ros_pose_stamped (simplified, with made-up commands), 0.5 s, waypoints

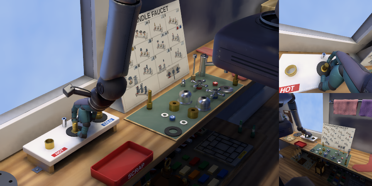R 512 280 50, 10 27 -96, 93 -35 0, 30, tips 17 17 107, 16 77 108, 6 45 63, -10 43 56, -22 42 51. Base. Camera -370 872 734, 64 -61 -47, -69 -73 1
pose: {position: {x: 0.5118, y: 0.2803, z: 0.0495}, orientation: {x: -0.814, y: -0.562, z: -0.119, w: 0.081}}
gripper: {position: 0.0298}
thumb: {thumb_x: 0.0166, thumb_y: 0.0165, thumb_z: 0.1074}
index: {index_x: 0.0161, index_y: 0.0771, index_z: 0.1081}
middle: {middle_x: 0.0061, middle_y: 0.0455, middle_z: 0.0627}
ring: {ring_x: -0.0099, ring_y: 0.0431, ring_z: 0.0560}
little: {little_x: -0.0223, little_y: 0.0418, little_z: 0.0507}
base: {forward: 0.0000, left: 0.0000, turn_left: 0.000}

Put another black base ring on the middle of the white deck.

pose: {position: {x: 0.5118, y: 0.2802, z: 0.0499}, orientation: {x: -0.814, y: -0.562, z: -0.119, w: 0.081}}
gripper: {position: 0.0313}
thumb: {thumb_x: 0.0166, thumb_y: 0.0144, thumb_z: 0.1075}
index: {index_x: 0.0162, index_y: 0.0790, index_z: 0.1081}
middle: {middle_x: 0.0061, middle_y: 0.0455, middle_z: 0.0626}
ring: {ring_x: -0.0100, ring_y: 0.0429, ring_z: 0.0562}
little: {little_x: -0.0221, little_y: 0.0418, little_z: 0.0505}
base: {forward: 0.0000, left: -0.0001, turn_left: 0.000}
